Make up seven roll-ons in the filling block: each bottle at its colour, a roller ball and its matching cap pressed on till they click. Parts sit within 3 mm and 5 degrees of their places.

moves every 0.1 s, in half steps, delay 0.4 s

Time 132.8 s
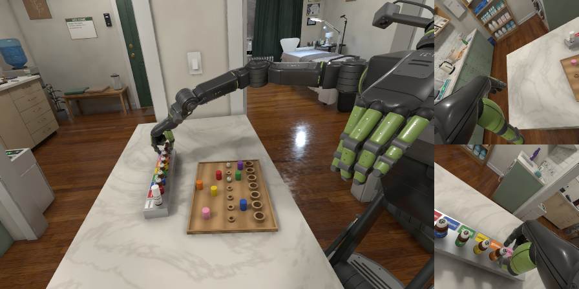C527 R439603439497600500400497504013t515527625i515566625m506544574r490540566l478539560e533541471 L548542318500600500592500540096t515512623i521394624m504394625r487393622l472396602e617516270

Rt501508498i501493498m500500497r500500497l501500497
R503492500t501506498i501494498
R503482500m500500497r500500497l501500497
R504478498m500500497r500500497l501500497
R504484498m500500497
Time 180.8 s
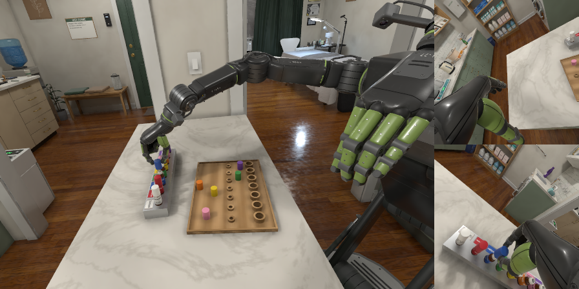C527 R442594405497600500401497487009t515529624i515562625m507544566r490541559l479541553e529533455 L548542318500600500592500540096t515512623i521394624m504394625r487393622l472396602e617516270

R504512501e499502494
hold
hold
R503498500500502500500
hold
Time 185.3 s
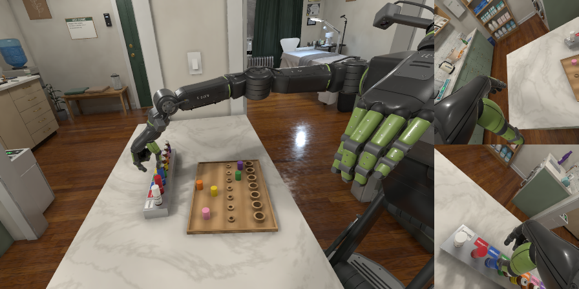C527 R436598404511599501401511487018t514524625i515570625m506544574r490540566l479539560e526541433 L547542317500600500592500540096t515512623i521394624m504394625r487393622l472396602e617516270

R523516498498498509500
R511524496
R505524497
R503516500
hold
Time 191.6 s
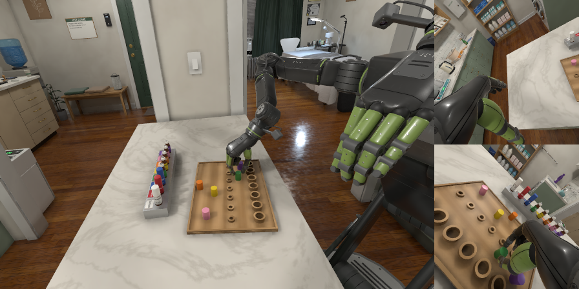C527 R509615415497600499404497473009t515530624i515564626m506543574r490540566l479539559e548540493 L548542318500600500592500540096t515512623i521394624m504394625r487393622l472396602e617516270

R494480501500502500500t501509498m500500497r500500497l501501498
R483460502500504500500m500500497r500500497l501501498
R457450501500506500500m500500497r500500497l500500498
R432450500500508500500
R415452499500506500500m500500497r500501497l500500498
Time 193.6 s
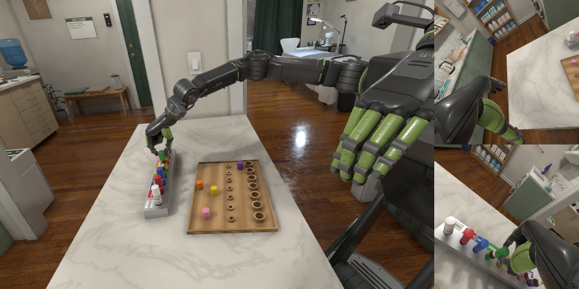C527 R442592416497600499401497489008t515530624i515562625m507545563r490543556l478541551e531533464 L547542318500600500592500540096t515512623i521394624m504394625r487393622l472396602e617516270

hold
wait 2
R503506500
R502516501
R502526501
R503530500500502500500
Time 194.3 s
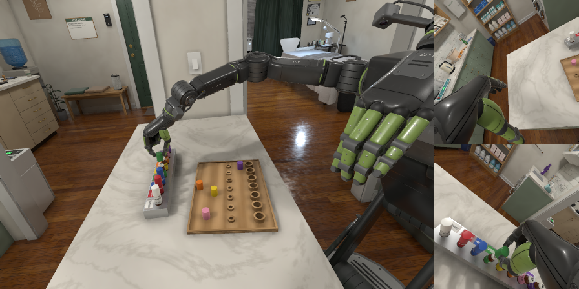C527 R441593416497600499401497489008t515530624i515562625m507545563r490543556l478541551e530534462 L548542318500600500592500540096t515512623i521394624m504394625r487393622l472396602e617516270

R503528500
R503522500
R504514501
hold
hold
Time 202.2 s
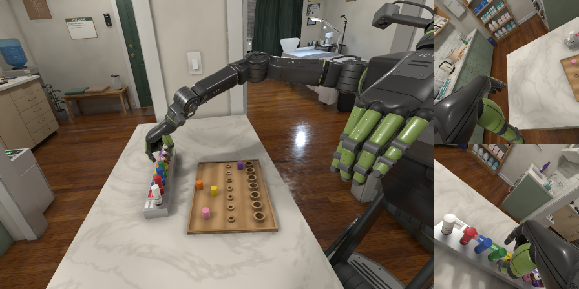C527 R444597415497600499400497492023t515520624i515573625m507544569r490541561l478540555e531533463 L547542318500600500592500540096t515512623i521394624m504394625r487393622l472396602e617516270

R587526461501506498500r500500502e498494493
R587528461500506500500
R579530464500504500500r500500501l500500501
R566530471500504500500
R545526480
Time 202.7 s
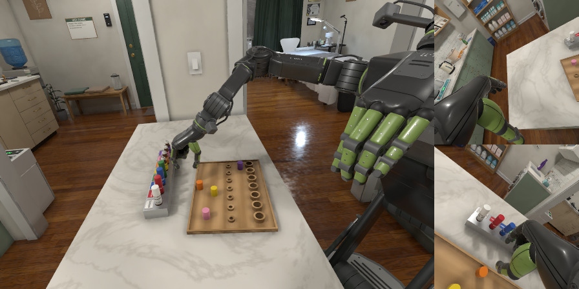C527 R467600404496600500400496497026t515519624i515575625m506544573r490541564l479539558e533530468 L548542318500600500592500540096t515512623i521394624m504394625r487393622l472396602e617516270

R527522489
R512512495
hold
R502498501
hold
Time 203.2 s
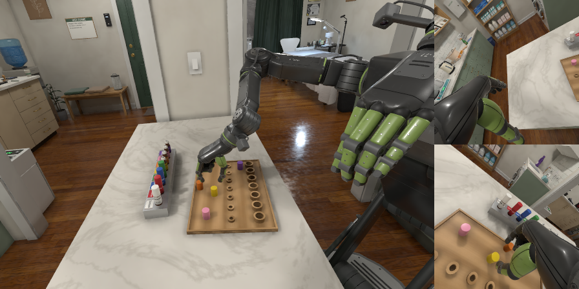C527 R487609395496600500400496501026t515519624i515575625m507544574r490541565l478539560e531532464 L548542318500600500592500540096t515512623i521394624m504394625r487393622l472396602e617516270

R502500501t500506500i500494500
R502512501t500512500i500488500
R502526501t500511500i501487500
R500530500t500509500i500494500
R500524500t500503500i500495500
R502512501t500500499i500497499
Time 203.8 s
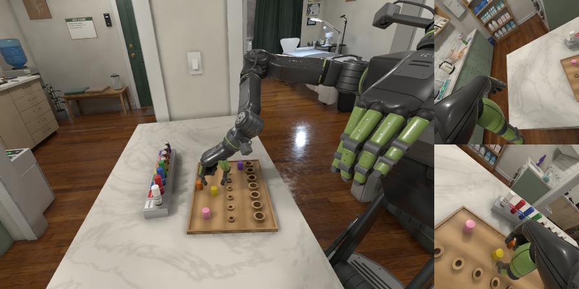C527 R487610395496600500400496501024t515520624i515574625m507544574r490541565l478539560e531532464 L548542318500600500592500540096t515512623i521394624m504394625r487393622l472396602e617516270

Rt501504499i502492498m500500499r500500499l501500499
Rt501509497i502489496m500500497r500500497l501500497
R502496501t501511497i501489497
R497478503t501512497i501489497m500500497r500500497l501500497
R488458511m500500497r500500497l501500498
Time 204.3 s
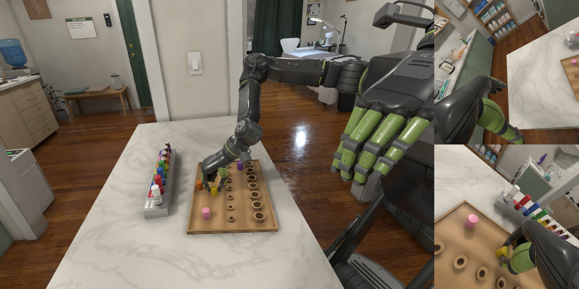C527 R487617395496600500400496501009t515529624i515563626m507544574r490541565l478539560e530536463 L548542317500600500592500540096t515512623i521394624m504394625r487393622l472396602e617516270

R467446524t501511497m500500497l500500498
R445444540501500498500m500500497r500500497l500500498
R429448550
R423452555m500500497r500501497l500501498e512482520
R420456555e508486512
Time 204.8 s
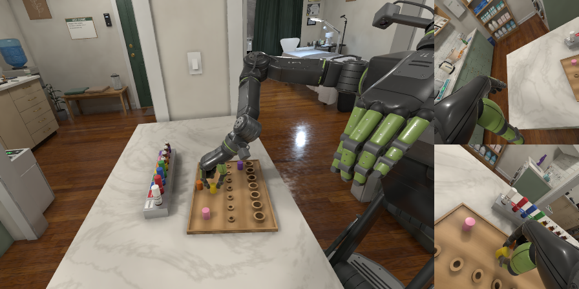C527 R485611397496600500400496501008t515530624i515561625m507544569r490541561l479540555e532533466 L548542317500600500592500540096t515512623i521394624m504394625r487393622l472396602e617516270

R420458555m500500497r500501498l500501498e503496505
R420462555e498498496
R420466555m500501498r500501499l500501499
R425470552499500502500
R433478546
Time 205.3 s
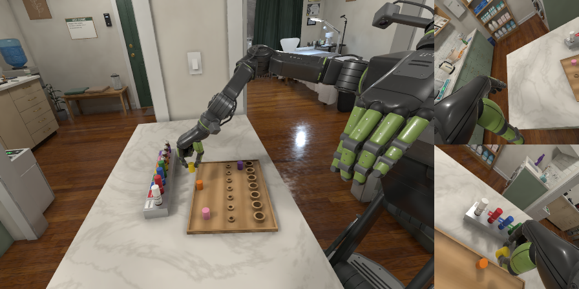C527 R466600410497600500400497501008t515530624i515561626m507544566r490541558l478540553e534529470 L548542318500600500592500540096t515512623i521394624m504394625r487393622l472396602e617516270

R452492533
R471500520
R489502509
R500498503
hold
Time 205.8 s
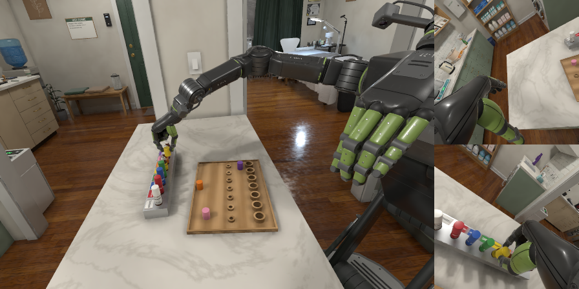C527 R444592424497600500400497501008t515530624i515561626m507545563r490542556l478542551e533530468 L548542318500600500592500540096t515512623i521394624m504394625r487393622l472396602e617516270

hold
R503508500
R503518500
R503526500
R501528498
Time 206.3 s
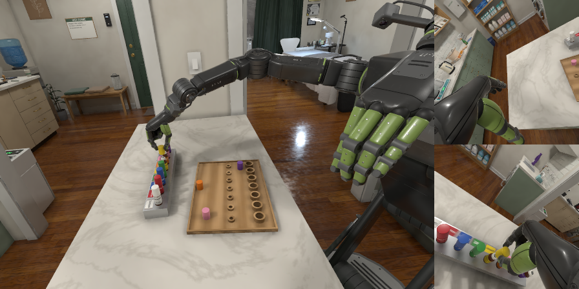C527 R440593427497600500400497501008t515530624i515561626m507545563r490542556l478542551e532532466 L548542318500600500592500540096t515512623i521394624m504394625r487393622l472396602e617516270

R504528498
R504522498
R503510500
R503502500
hold
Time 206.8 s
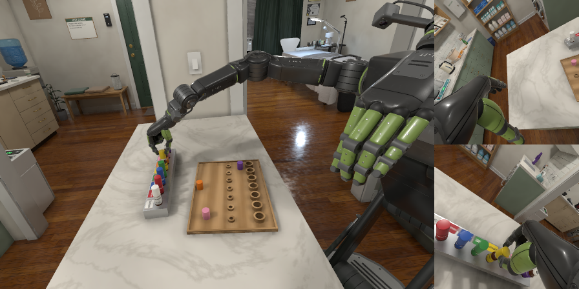C527 R440598427497600500400497501008t515530624i515561626m507545563r490542556l478542551e531534465 L548542318500600500592500540096t515512623i521394624m504394625r487393622l472396602e617516270

hold
Rt500505499i501494499
Rt500499500i500499500
Rt500498500i500502500
Rt500496500i500504500
Rt500494500i500508500m500500502r500499502l500499501
Rm500498506r500499504l500499504
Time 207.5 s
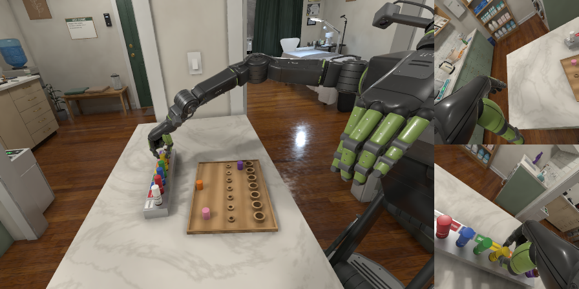C527 R440602427497600500400497501008t515530624i515562626m507545563r490542556l478542551e531536465 L548542318500600500592500540096t515512623i521394624m504394625r487393622l472396602e617516270

Rt500498500m500499504l500499503
Rm499500506r500499506l501499506
R504488498m499500506l501499504
R504474498r500499505l501499504
R497470500501500493500r500500502
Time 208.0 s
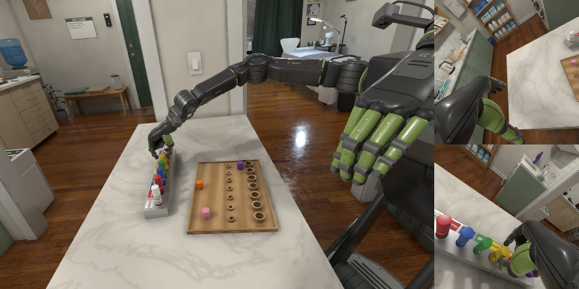C527 R440602427497600500400497501018t515523624i515569626m507545565r490541558l478541553e531536465 L548542318500600500592500540096t515512623i521394624m504394625r487393622l472396602e617516270

R487476503501500477500
R478486498501500474500m500500501r500500501
R470496496499500486500
R476502498
R492508501
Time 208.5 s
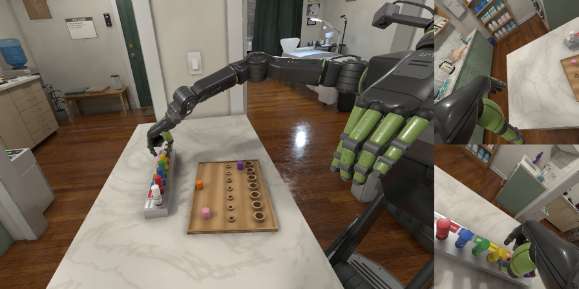C527 R440598428499600500400499501018t515523624i515571626m506544573r490540565l479539559e531534464 L548542318500600500592500540096t515512623i521394624m504394625r487393622l472396602e617516270

R503510503
R506510502
R505514504
R502518501
R502520501
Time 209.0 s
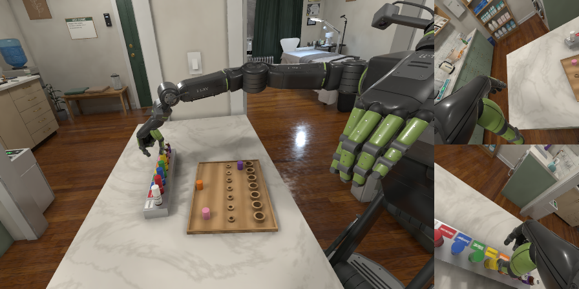C527 R434598427511599500401511501018t515523624i515571626m506543574r490540566l479539559e527540447 L547542317500600500592500540096t515512623i521394624m504394625r487393622l472396602e617516270

Rt499500501
hold
hold
hold
R502502504
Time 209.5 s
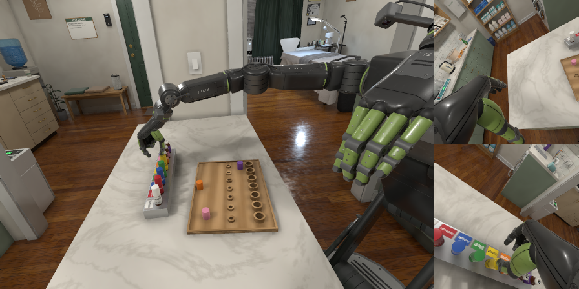C527 R434599427511599499401511501018t515524624i515571626m506543574r490540566l479539559e527541446 L548542317500600500592500540096t515512623i521394624m504394625r487393622l472396602e617516270

R502488504503500503500
R508482506504500511500
R526486503500500518500
R539492504500500521500e523464582
R537502500499500517500e519472552
R525516495e508496522
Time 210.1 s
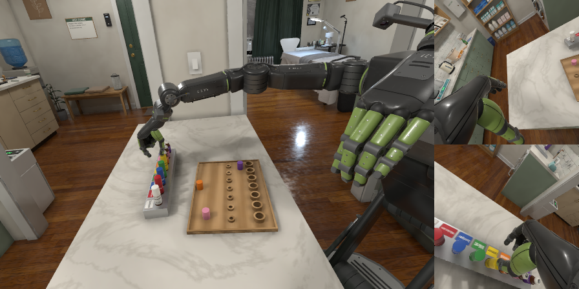C527 R434598427511599500401511501018t515524625i515571626m506543574r490540566l479539559e527540447 L547542317500600500592500540096t515512623i521394624m504394625r487393622l472396602e617516270

R511524493499500502500
R503524497
R503514497
R506504499
R506498499
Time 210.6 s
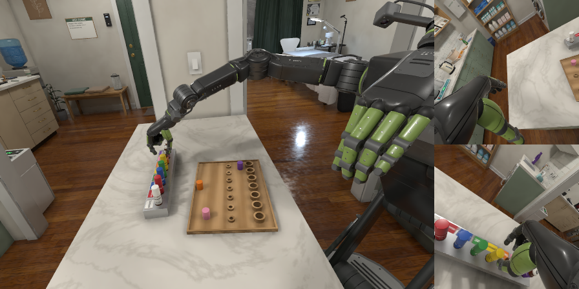C527 R440598428497600500400497501018t515524625i515571626m506543574r490540566l479539559e531532464 L548541318500600500592500540096t515512623i521394624m504394625r487393622l472396602e617516270

hold
hold
hold
hold
hold
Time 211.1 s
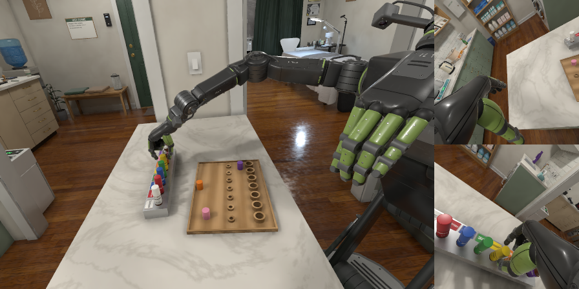C527 R440602427497600500400497502018t515524625i515571626m506543574r490540566l479539559e531534464 L548542318500600500592500540096t515512623i521394624m504394625r487393622l472396602e617516270

hold
Rt501506500i500493500
hold
Rt500506499i500493499
Rt500504499i500495499
Rt501507498i501492498m500500498r500500498l500500498
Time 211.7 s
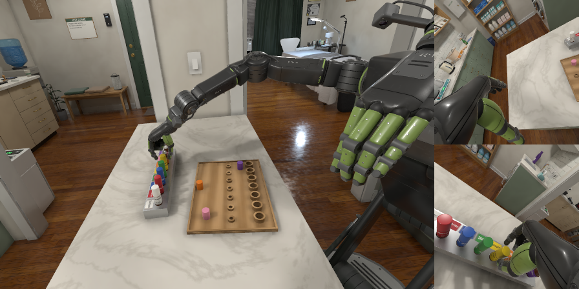C527 R440602427497600500400497501018t515524625i515570626m506543574r490540566l479539559e531534464 L548542318500600500592500540096t515512623i521394624m504394625r487393622l472396602e617516270

Rt501508498i501492498m500500497r500500497
R503492497m500500497l501500497
R504482498m500500497r500500497
R503478500m500500497r500500497l501500497
R503486500m500500497
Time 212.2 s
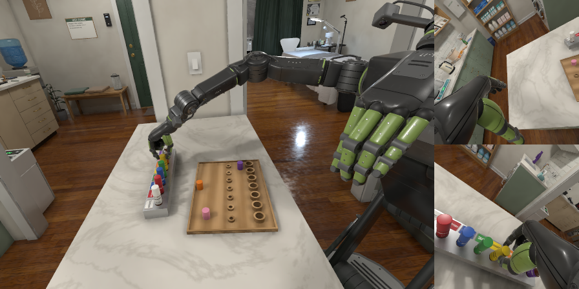C527 R440602427497600500400497502008t515530624i515563626m506544574r490540566l479539559e531534464 L548542318500600500592500540096t515512623i521394624m504394625r487393622l472396602e617516270

Rm500500497r500500497l500500498
R504496498
Rm500500497r499501498l500501499
R503500500
R503508500
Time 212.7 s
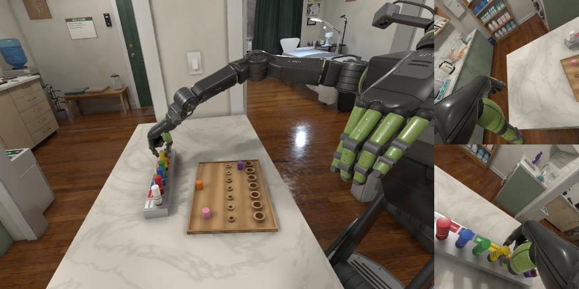C527 R440600427497600500400497502007t515531624i516563625m506544569r491540561l479539555e531533464 L548542318500600500592500540096t515512623i521394624m504394625r487393622l472396602e617516270

R504514498m500501499r500501499l500501499
hold
R503500500
Rr500501499
hold
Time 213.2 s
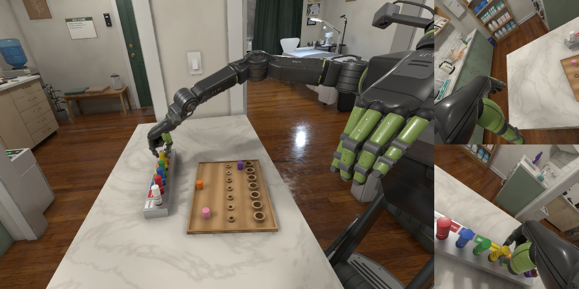C527 R440601427497600500400497502007t515531624i516563625m506544565r490540559l479540553e531534464 L548542318500600500592500540096t515512623i521394624m504394625r487393622l472396602e617516270

hold
R503498500t500505499i501494499
Rt500502499i500497499
Rt500499500i500501500
R504492498t500497500i500503500
R504474498t500496500i500505500
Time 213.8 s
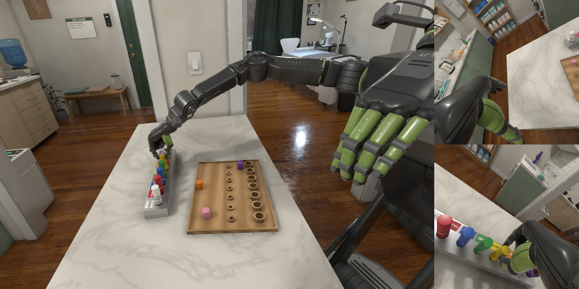C527 R440602427497600500400497501008t515531624i516563625m506545564r490542558l479541552e531534464 L548542318500600500592500540096t515512623i521394624m504394625r487393622l472396602e617516270

R511458496t500489500i500511500m500500502r500499502l500499502
R538464477t500491500m500497504r500499504l501498503
R566480459502502501500t500494500m500499507l500499505
R582500449m500500507
R586514444500502500500m500501505r500500502l500500503
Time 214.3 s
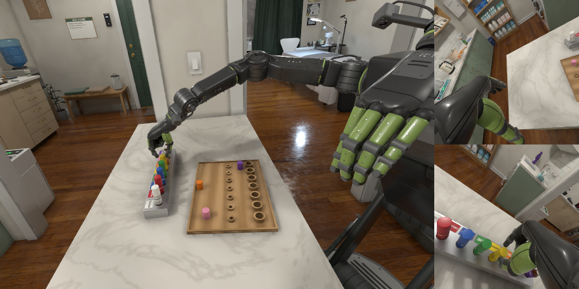C527 R440599427497600500400497502014t515526624i516567626m506545564r490542558l479541552e531533464 L547542318500600500592500540096t515512623i521394624m504394625r487393622l472396602e617516270

R587524442m500500503r500500502
R583530444r500500502l500500502e496494489
R572538451r500500502
R559542461500502500500r500500502
R539540475l501500500e490524487
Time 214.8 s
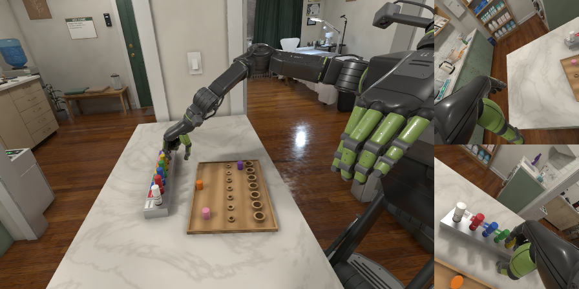C527 R459598415496600500400496503026t515519624i516575626m506544573r490541562l478539558e534528470 L548542318500600500592500540096t515512623i521394624m504394625r487393622l472396602e617516270

R520532488r500500501e492532494
R507518498e496526499
R503504500e498508499
hold
hold
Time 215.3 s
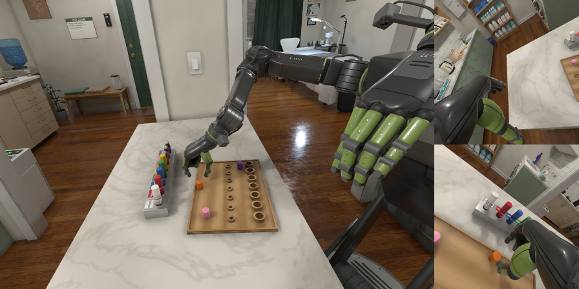C527 R474610404496600501400496504025t515519624i516575626m506543574r490541565l479539559e532532467 L548542317500600500592500540096t515512623i521394624m504394625r487393622l472396602e617516270

R503512500t500506500i500494500
R502526501t500512500i500488500
R502528501t500511500i500487500
R502522501t500509500i500494499
R504512501498500499500t500503500i500495499
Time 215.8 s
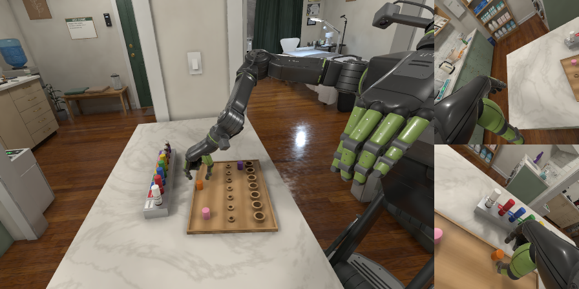C527 R474611404496600500400496504025t515519624i516575626m506543574r490541565l479539559e532533467 L548542318500600500592500540096t515512623i521394624m504394625r487393622l472396602e617516270

Rt500501499i500495499
Rt500504498i501491498m500500498r500500499l500500499
R502496501t501509497i502487496m500500497r500500497l500500497
R498482506t501511497i502489497m500500497
R491464511m500500497r500500497
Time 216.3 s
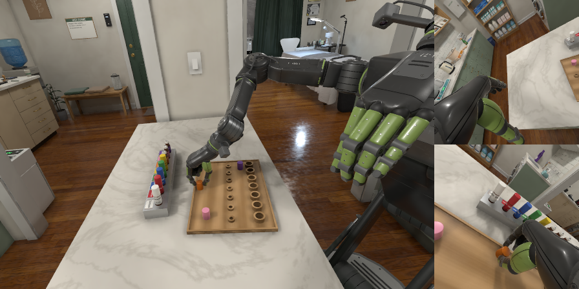C527 R475617404497600500400497504008t515530624i515563626m506543574r490541565l479539559e532536466 L548542318500600500592500540096t515512623i521394624m504394625r487393622l472396602e617516270

R474450525m500500497r500500497l501501498
R458446541m500500497l501501498
R448446553m500500497r500500497l501501498
R443448559m500500497l500500498
R439450561m500500497r499501497l500500498
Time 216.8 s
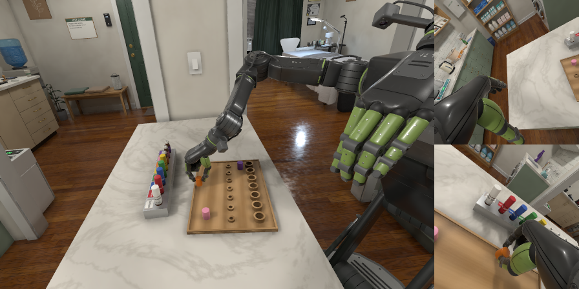C527 R473612406497600500400497504008t515529624i516561625m506544570r490541562l479539556e532534468 L548542318500600500592500540096t515512623i521394624m504394625r487393622l472396602e617516270

R439452561
R439454561m500500497l500501498
R440460559502500501500
R444470555m500501498r500501499
R450480547
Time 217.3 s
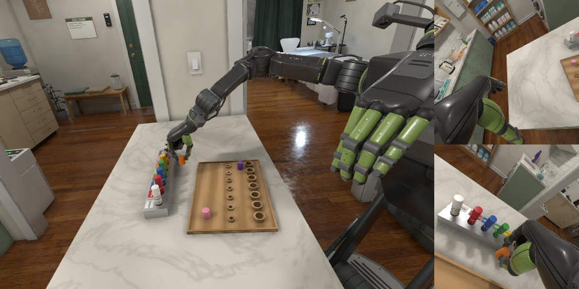C527 R455597423497600499400497504008t515529624i516561625m507544565r490541558l479541553e536531474 L548542318500600500592500540096t515512623i521394624m504394625r487393622l472396602e617516270

R466494534
R482506519
R494506508
R502500501
hold
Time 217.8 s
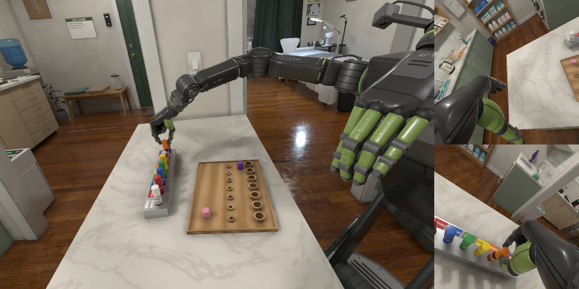C527 R441591436497600500400497504008t515529624i516561625m507545563r490542557l478541551e535531472 L548542318500600500592500540096t515512623i521394624m504394625r487393622l472396602e617516270

hold
R503508500
R501518498
R501526498e493508489
R501528498e492508488
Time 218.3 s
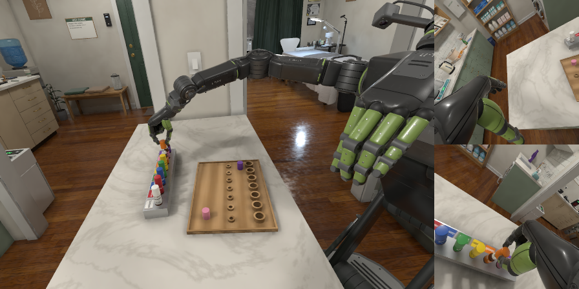C527 R439593438497600500400497504008t515529624i516561625m507545563r490542557l478541551e534533471 L548542318500600500592500540096t515512623i521394624m504394625r487393622l472396602e617516270

R504526498
R504522498
R504510498
hold
hold
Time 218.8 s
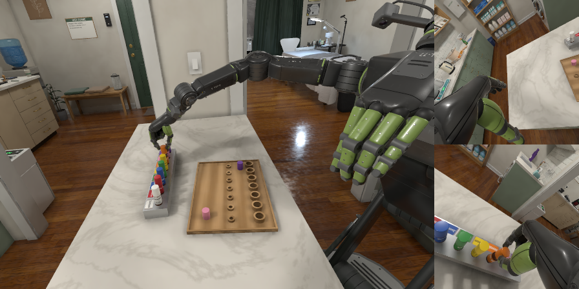C527 R439599438497600500400497504008t515529624i516561625m507545563r490542556l478541551e533534470 L547542318500600500592500540096t515512623i521394624m504394625r487393622l472396602e617516270

hold
Rt501506499i500495499
Rt499500500i500499500
Rt500498500i500502500
Rt500496500i500504500
Rt501494500i500508500m500500502r500499502l500499501
Rt500495500m500497504r500500504l500499504
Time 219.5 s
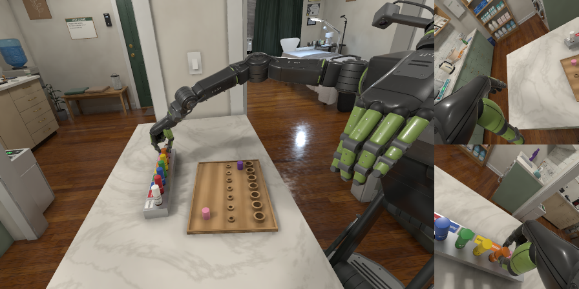C527 R439602438496600500400496504009t515529624i516562626m507545563r490542556l478541551e533536469 L548542318500600500592500540096t515512623i521394624m504394625r487393622l472396602e617516270

Rt500499500m500498508r500499503l500499503
Rm500499507r500499506l501499505
R503488500m500501506
R503474500m500501504r500499504l501499504
R499470502499500492500r500500502l500500502
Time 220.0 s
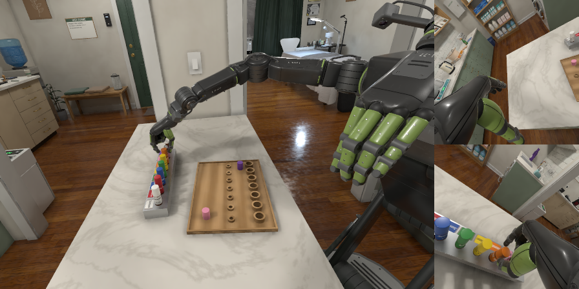C527 R439602438497600500400497504018t515523624i516569626m507543566r490542559l478540554e533536469 L547542318500600500592500540096t515512623i521394624m504394625r487393622l472396602e617516270

R489476504501500477500r500500502
R480488499501500474500l500500501
R473496495499500486500
R476502498
R490506499
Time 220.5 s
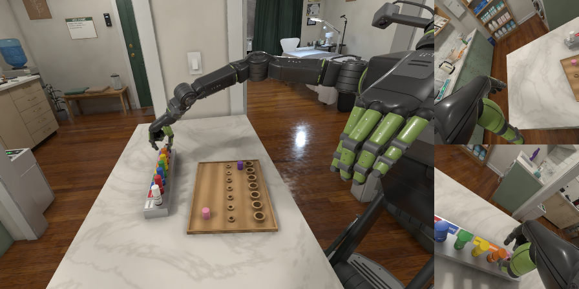C527 R438598439501600500400501504017t515524624i516570626m507543574r490540565l479539559e531535465 L548541318500600500592500540096t515512623i521394624m504394625r487393622l472396602e617516270

R502510501
R505510504
R506514502i499500500
R504518501t499499501
R503522503
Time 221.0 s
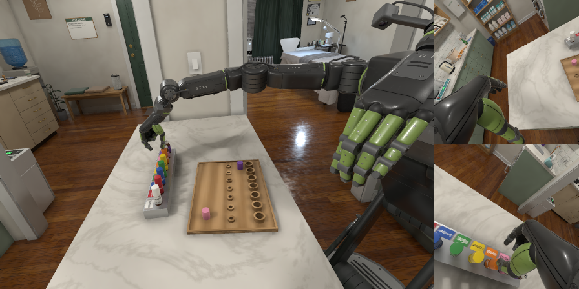C527 R433598438511599500401511504017t515524624i516570626m507543574r490540566l479539560e527540450 L547542317500600500592500540096t515512623i521394624m504394625r487393622l472396602e617516270

hold
hold
hold
Rt498499501
R501514506
